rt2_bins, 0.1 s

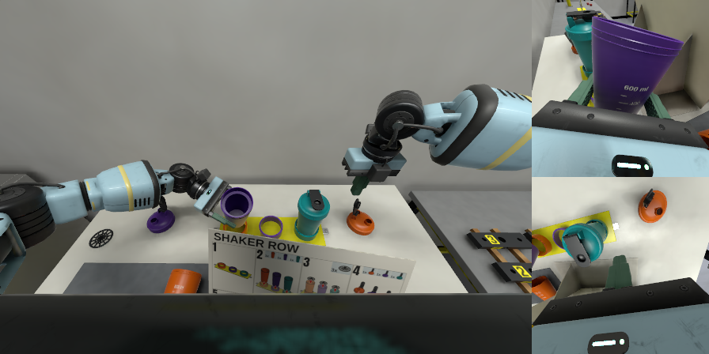R 407 -240 259, 0 0 -100, 1 -100 0, 0. L 406 80 156, -36 -86 -35, -87 44 -20, 76. Base. Camera 100 0 616, 71 0 -71, 0 -100 0

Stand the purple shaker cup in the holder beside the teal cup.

0 128 128 128 128 128 128 255 132 105 126 120 145 130 127 128 128 128
